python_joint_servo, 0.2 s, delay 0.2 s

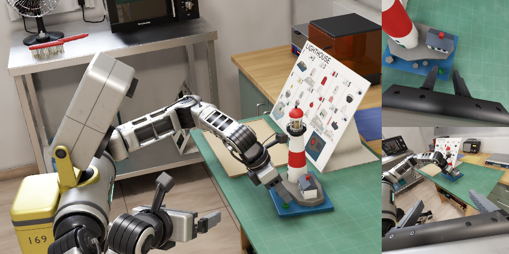R joints 29 75 33 115 -48 89 -15, 304 -285 279, 43 80 -42, 89 -46 5, 110. L joints 100 21 -87 89 -108 86 75, 554 50 64, 49 1 -87, 11 -99 5, 36. Torso joints 224. Base. Camera 334 -1180 927, 0 89 -46, 99 -5 -10
right.servo_j([0.498, 1.302, 0.580, 2.009, -0.834, 1.553, -0.260])
right.gripper.move(0.110)
left.servo_j([1.746, 0.359, -1.527, 1.552, -1.888, 1.498, 1.316])
left.gripper.move(0.036)
torso.move(0.224)
base.move(0.000, 0.000, 0.000)

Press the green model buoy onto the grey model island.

right.servo_j([0.499, 1.303, 0.579, 2.010, -0.833, 1.552, -0.260])
left.servo_j([1.861, 0.209, -1.453, 1.462, -1.796, 1.624, 1.353])
